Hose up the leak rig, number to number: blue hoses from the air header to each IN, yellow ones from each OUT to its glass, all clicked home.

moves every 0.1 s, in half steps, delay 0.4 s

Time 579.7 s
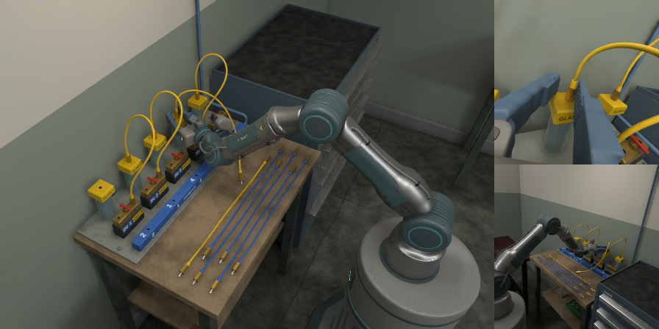C544 R447726542442499581581498558030e552664460

R582518430462544469500
R581520436454542470500
R579524437444536472500
R576528437436532475500
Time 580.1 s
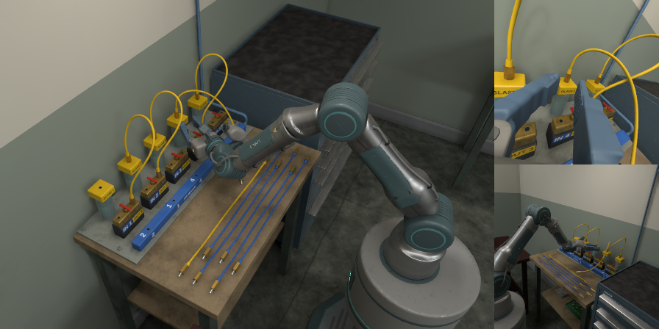C544 R463723523453510588588494547030e560651447

R576528434428528480500
R577530431423522483500
R579528427418516489500
R577526424417514494500
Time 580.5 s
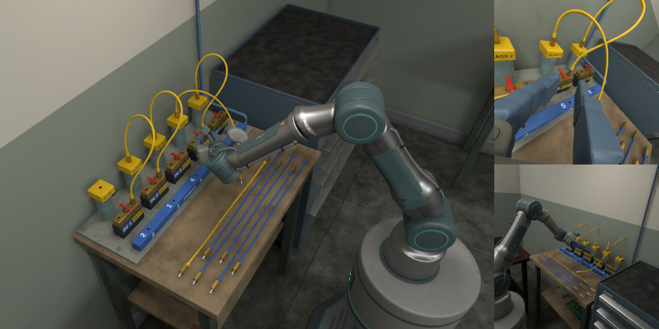C544 R479728510485544589596484524030e566645438

R568520430428510498500
R556516441445506500500
R538510462465504501500
R518502481483502500500
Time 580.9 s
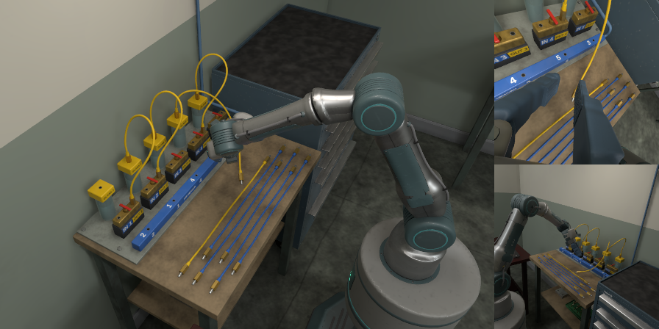C544 R495734495504583556597483517030e576639440

R506500493492500498500
R502498496
hold
hold
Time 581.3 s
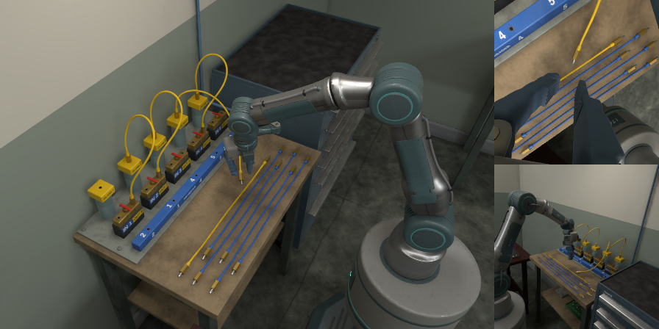C544 R506738484507598520598490518030e584635443

hold
hold
hold
R502500500
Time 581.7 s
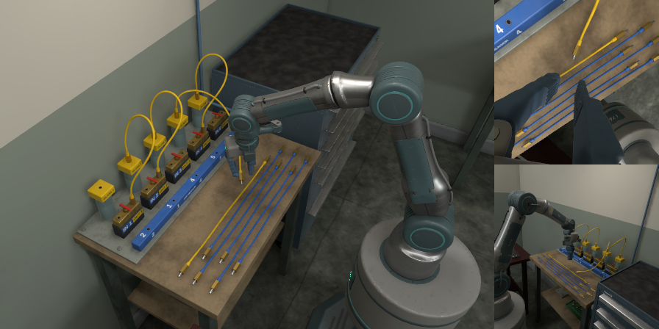C544 R507738483507598516598490518030e584635443

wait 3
R500532530502508502500
R495564559502514502500
R495574567502514500500
R495556553502510502500
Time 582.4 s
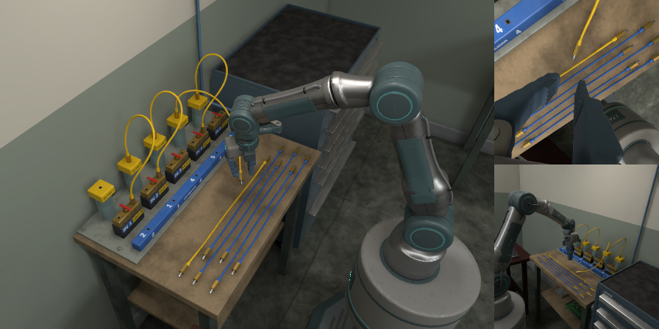C544 R507738483507598516598490518030e584635443

R499532530502506502500
R502514516
hold
hold
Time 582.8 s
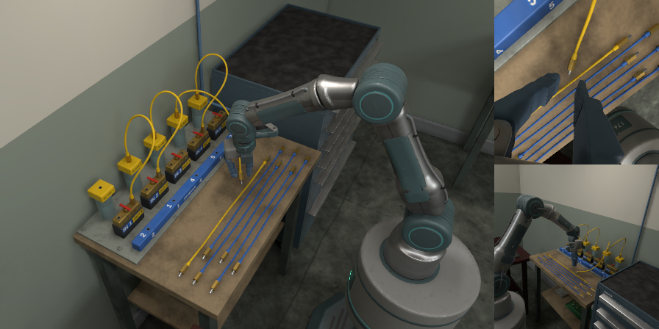C544 R506750493509598517599489510030e577639449

hold
hold
hold
R495508522506500502491
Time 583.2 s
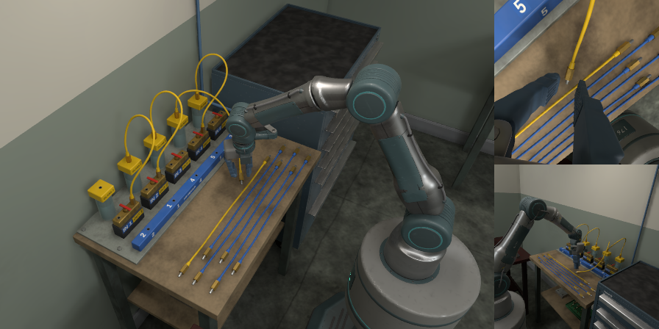C544 R506754496509598517599490508030e575642451

R490520547510500501500
R489532555510500501500
R493534548508500501500
R498532532506500501500
R502528515
R504516505
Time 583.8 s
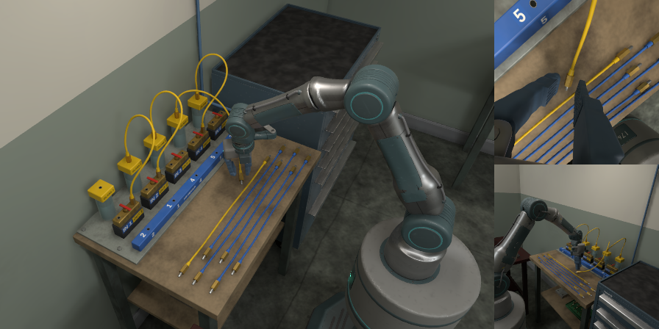C544 R504756501508598521599490508024e573643453

hold
hold
hold
hold
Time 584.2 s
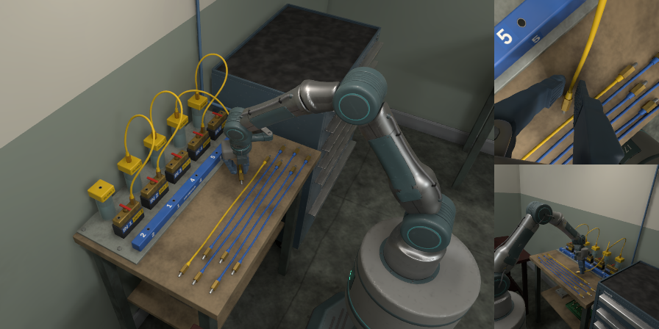C544 R503763508508597524599490508021e569647457

R501498498500500500479
hold
hold
hold
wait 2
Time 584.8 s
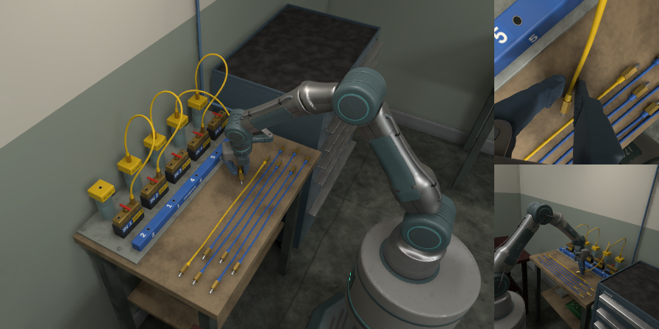C544 R503764509508597525599490508021e569647457

hold
hold
R501494498
R501484498
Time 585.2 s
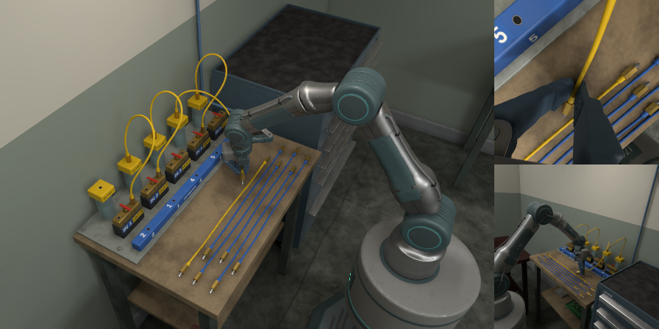C544 R503764509508597525599490508008e569647457

R501470498
R502458504
R502454507
R501468506
hold
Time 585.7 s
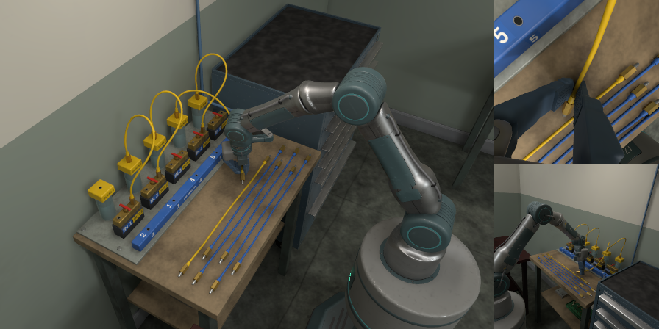C544 R503763508508597525599490508008e569647457

hold
hold
R502468530516500499500
R500440561535498497500
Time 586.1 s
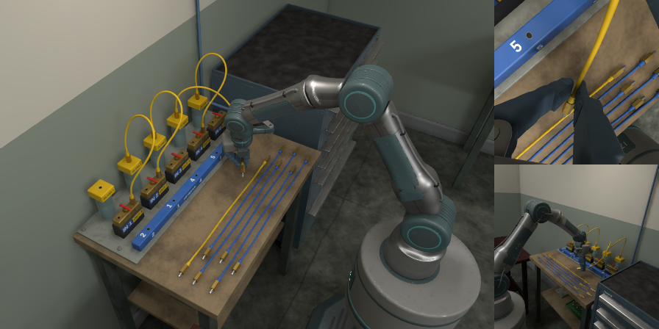C544 R503755509508597524599490508008e572645456

R500426577554494495500
R500430575566490496500
R496432570570486499500
R493434566569482502500
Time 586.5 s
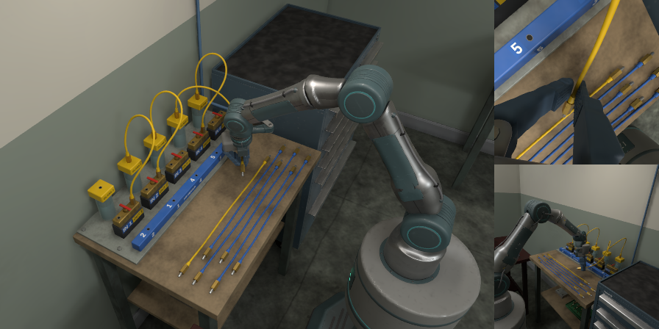C544 R503754512508596528599489507008e572645456

R489438563564478507500
R485442562559476509500
R477450563553472513500
R469458564546468515500
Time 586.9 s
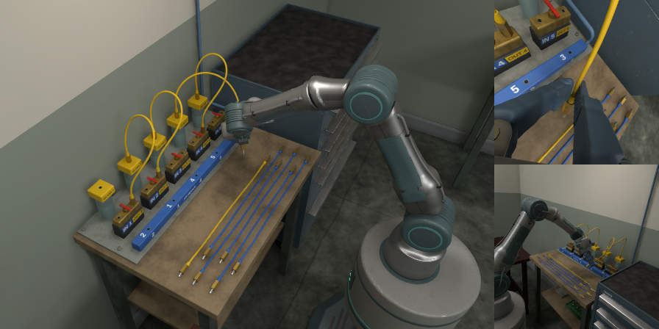C544 R503740527507576565598484508008e573642452

R461474565537464517500
R451486568532464519500
R445498580523466517500
R444502588516472515500
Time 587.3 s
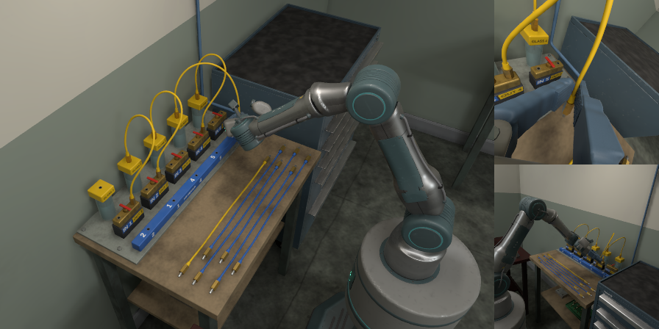C544 R499728541490543590597485518008e574642451

R455504579509482510500
R469504561
R484500534
R494498517
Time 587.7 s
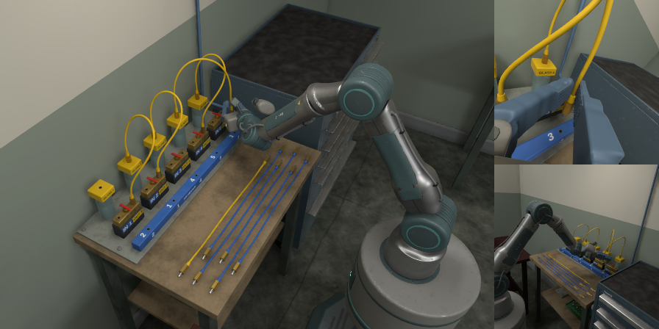C544 R489725555464520591592490538008e572647461

hold
hold
hold
hold
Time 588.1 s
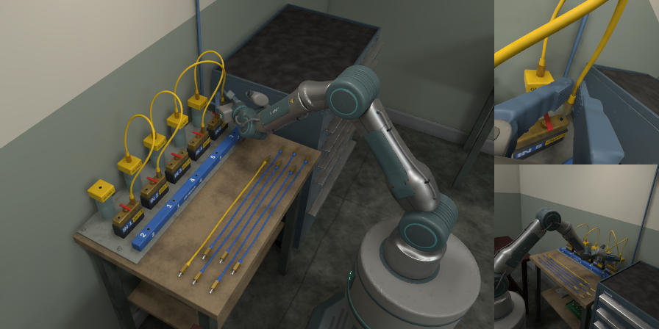C544 R482726569457514589589493545008e568653469

hold
hold
R501496498
R499496497
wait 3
R501510498
R499522497
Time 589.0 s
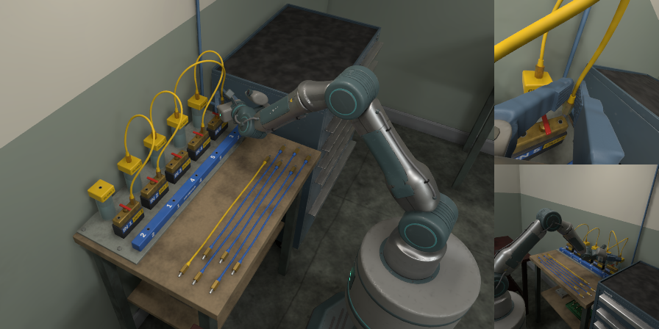C544 R482726570457514589589493545008e568654470

R499526497502502501500
R499520497
R501518498500500500500
R501516498
R503510499
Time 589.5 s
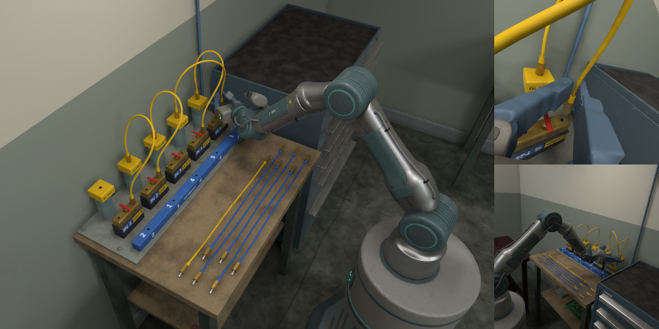C544 R481729570457515589589493545008e567655471

R503510499498500499500
hold
hold
R501518498496500498500
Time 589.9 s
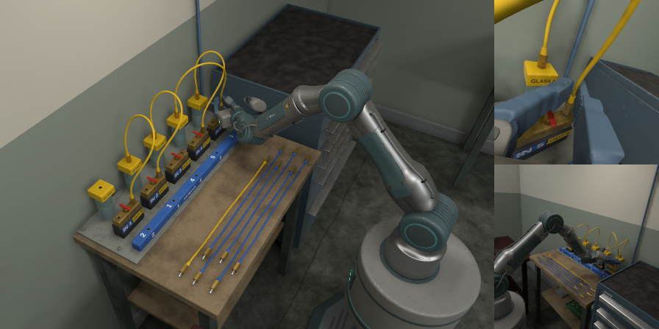C544 R481732569457514589589493544008e565658472

R500526500
R500532500495500497500
R501538498
R501546498495500496500
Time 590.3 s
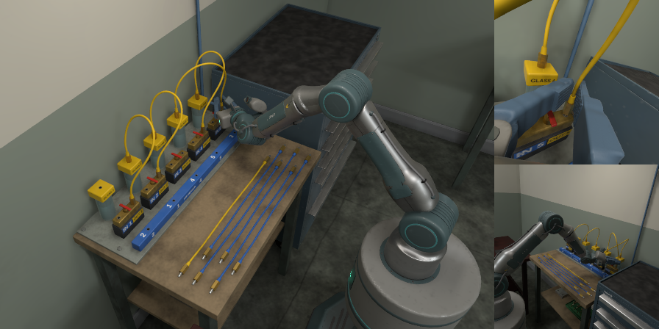C544 R481733569457514589589493544007e565658472

R501552498
R503552499494500495500
R501548498
hold
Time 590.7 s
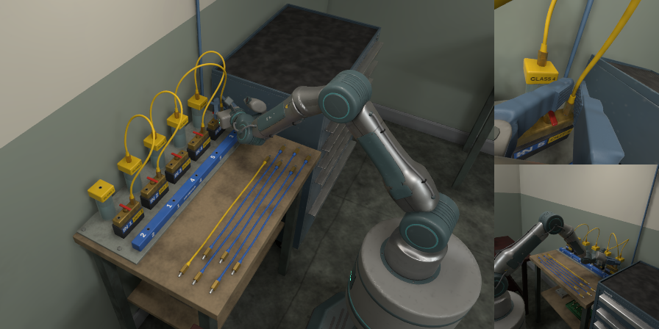C544 R481734570457515589589494544007e564659472

R501542498
R501528498497498496500
R502514496499498497500
R502502496502500496500
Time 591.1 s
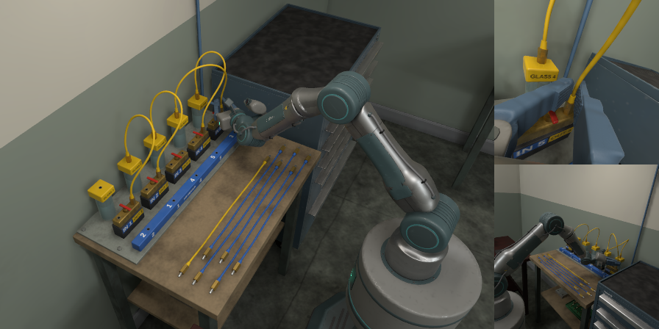C544 R481735570457514589590494544007e563660473

R503494495504500497500
R503492495503500499500
hold
hold
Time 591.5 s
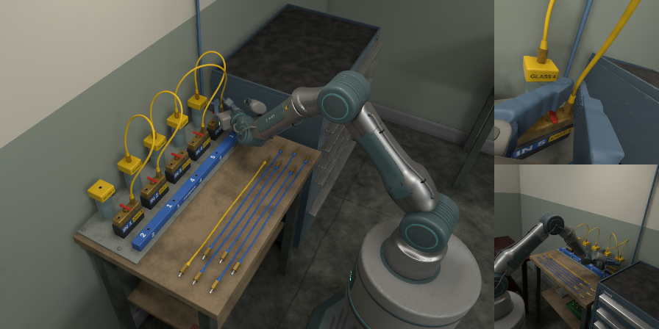C544 R481735570457514589589494544007e564659473

R502492496500500500523
hold
hold
R500496496
hold
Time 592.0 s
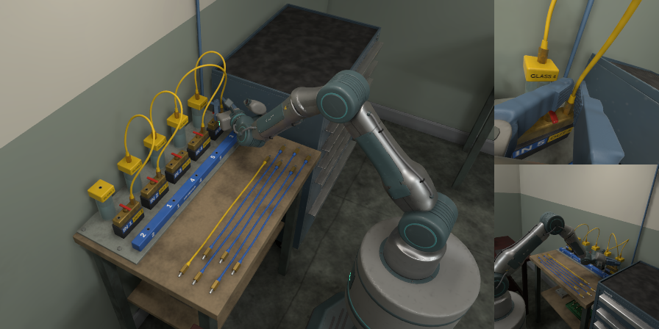C544 R481735570457514589589493544007e564659472

hold
R510494478
R527486447
R540472410499502502500
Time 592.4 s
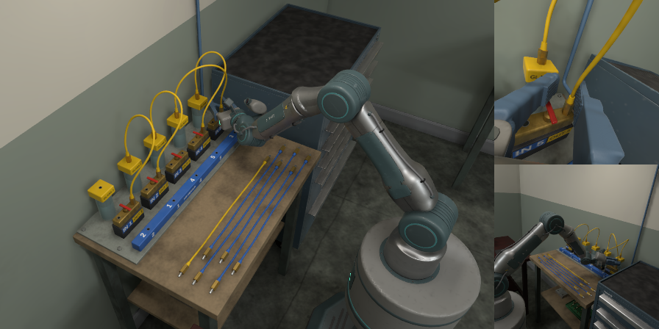C544 R481734570457514589589493544031e564658472

R547458387496506503500
R537454374491510505500
R518460365488514508500
R499472359484518511500
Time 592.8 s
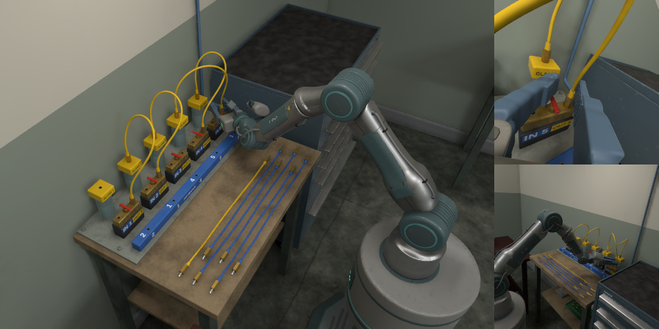C544 R484733563457514589589493544031e566656470

R485480357482520512500
R478484357479522515500
R475484358472526517500
R473488359466530518500
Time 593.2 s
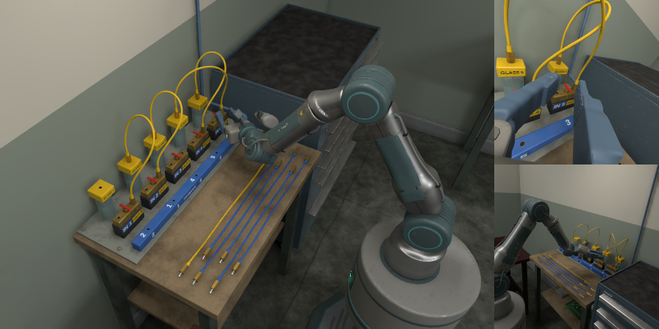C544 R490725537463518591593500538031e572644454

R473492357458532518500
R471504356451534517500
R472514354445534514500
R473528354440534511500
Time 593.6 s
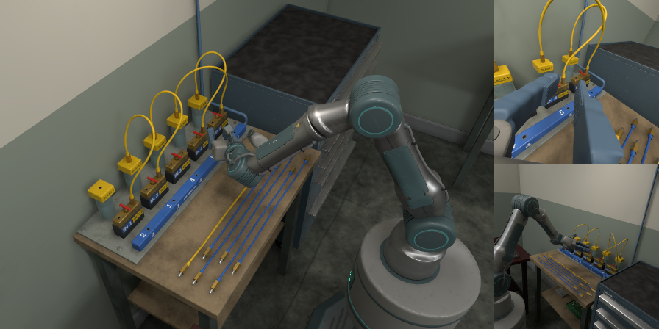C544 R485722508475529592597515521031e572641438

R474542353435532507500
R474552357431528501500
R475558358430526496500
R474562359428522491500
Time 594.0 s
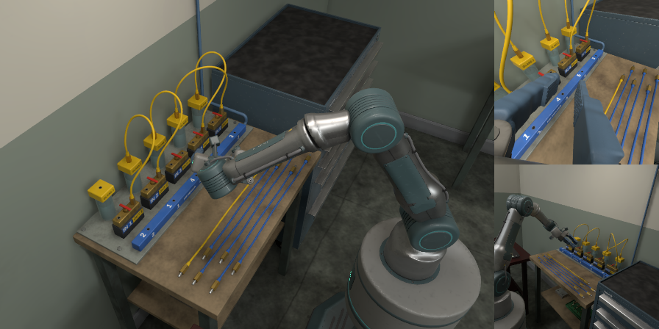C544 R479723478492557581595528490031e569642428

R474564356431518490500
R473560358435514489500
R474558360437510489500
R477550375446506490500
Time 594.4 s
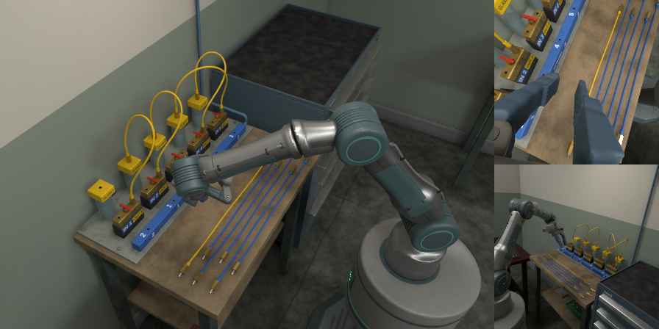C544 R473734449506588547590516460031e561648424

R484538401460502492500
R489524434473500495500
R498512464486500498500
R500502485
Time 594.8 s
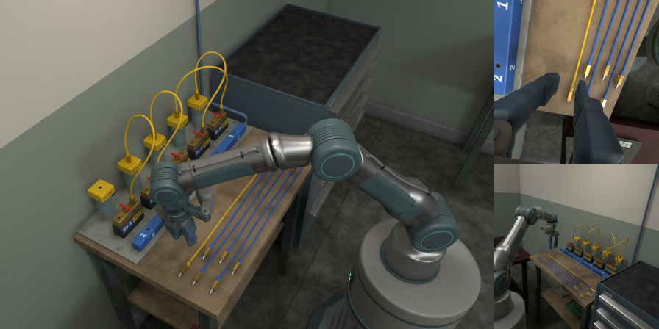C544 R467747420516599505586488451031e550659423

R501500496496502500500
hold
hold
hold
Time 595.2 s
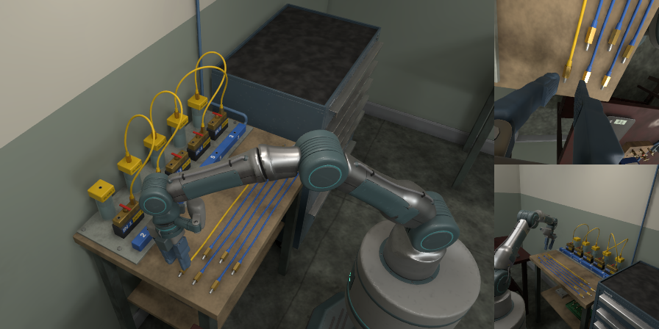C544 R465752408519598490585478453031e545666422

hold
hold
R504496501
R506496502
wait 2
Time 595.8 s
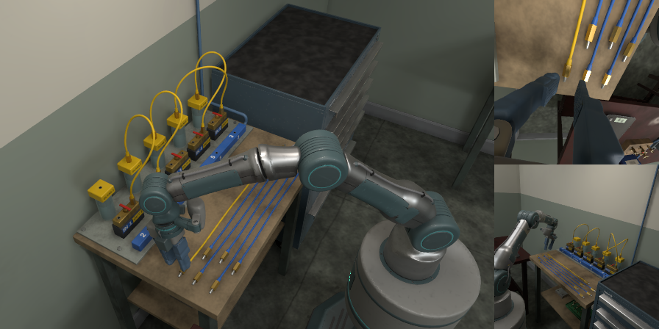C544 R464752408519597488585477452031e544666422

hold
R508516513500500500490
R512536525
R512550527
R509548518
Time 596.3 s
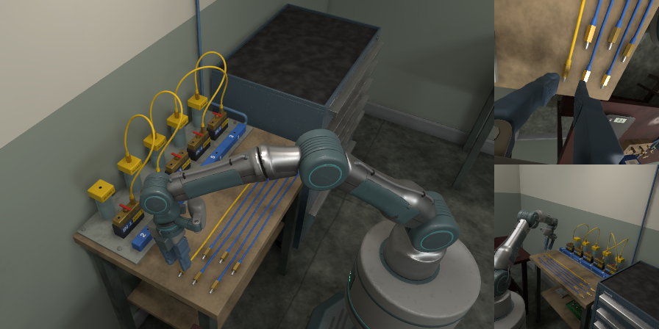C544 R465752408519597488585477452031e545665422

R506542508
R503530503
R502516501
hold
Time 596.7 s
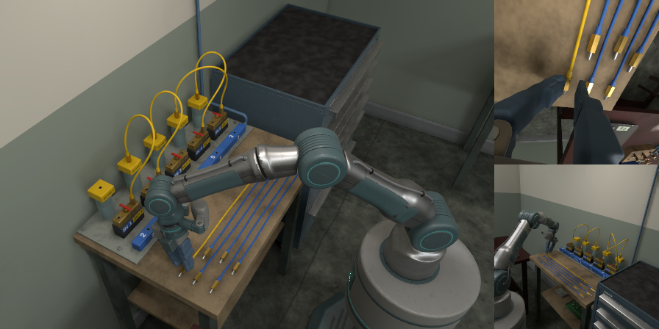C544 R467760412520597488585477453021e544666424

hold
R502504501500500500490
R502504501500500500490
R502504501500500500490
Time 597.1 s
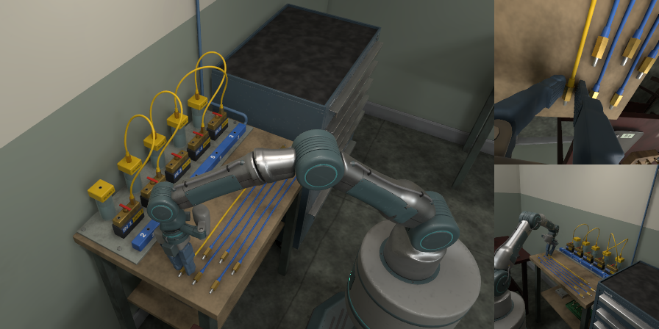C544 R467765412519597488585477452020e543668424

R502504501500500500491
R504504499500500500493
R504504499499500502494
R504504500499500502494
hold
